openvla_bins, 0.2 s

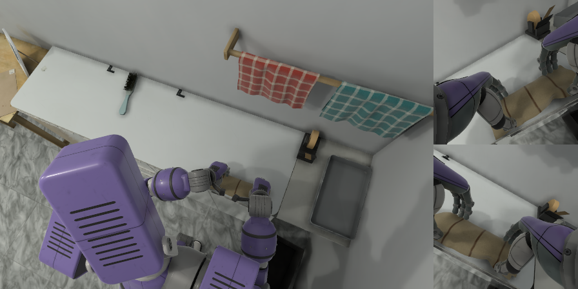R 145 195 1107, -11 44 89, 41 -80 45, 52, tips 15 13 125, 21 80 126, 4 80 125, -12 81 122. L 23 148 1133, 14 55 83, -41 79 -46, 52, tips 15 -13 125, 21 -80 125, 4 -80 125, -13 -80 122. Base. Camera 1965, -8 -36 -93

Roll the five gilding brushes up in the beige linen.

128 128 126 127 128 128 140 128 128 128 128 128 128 128 128 128 128 128 128 128 128 128 128 128 128 140 128 128 128 128 128 128 128 128 128 128 128 128 128 128 128
